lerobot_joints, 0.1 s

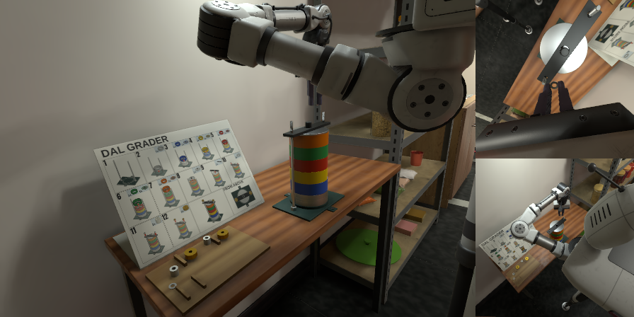R joints -27 111 70 122 -118 -94 -50, 522 -238 309, 1 0 -100, 77 64 1, 14. Torso joints 626. Base. Camera 175 540 407, 63 -72 -30, -77 -63 -9
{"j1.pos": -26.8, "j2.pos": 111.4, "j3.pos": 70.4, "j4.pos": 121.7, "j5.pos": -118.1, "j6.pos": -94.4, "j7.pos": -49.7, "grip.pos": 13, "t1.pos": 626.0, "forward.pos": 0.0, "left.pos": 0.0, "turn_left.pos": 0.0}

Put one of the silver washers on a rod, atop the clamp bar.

{"j1.pos": -22.8, "j2.pos": 110.2, "j3.pos": 70.0, "j4.pos": 122.4, "j5.pos": -117.4, "j6.pos": -95.1, "j7.pos": -56.4, "grip.pos": 7, "t1.pos": 624.1, "forward.pos": 0.0, "left.pos": -0.1, "turn_left.pos": 0.0}
